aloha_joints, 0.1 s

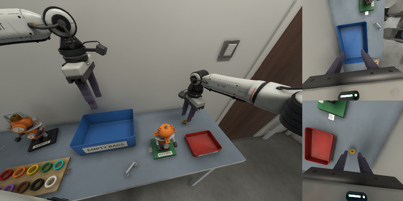R joints 92 10 -108 52 -78 78 -82, 594 -96 62, 0 0 -100, 84 54 0, 42. L joints 138 59 -125 105 -66 92 -26, 418 320 257, 0 0 -100, -91 -41 0, 67. Torso joints 351. Base. Head 13 40. Camera 153 19 529, 75 17 -64, 23 -97 0
[2.412, 1.021, -2.182, 1.837, -1.147, 1.600, -0.460, 0.53, 1.609, 0.167, -1.880, 0.914, -1.356, 1.357, -1.428, 0.33, 0.351, 0.000, 0.000, 0.000, 0.230, 0.699]

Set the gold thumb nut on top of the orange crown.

[2.411, 1.019, -2.182, 1.837, -1.147, 1.599, -0.459, 0.53, 1.591, 0.165, -1.885, 0.911, -1.364, 1.340, -1.427, 0.33, 0.350, 0.000, 0.000, 0.000, 0.230, 0.699]
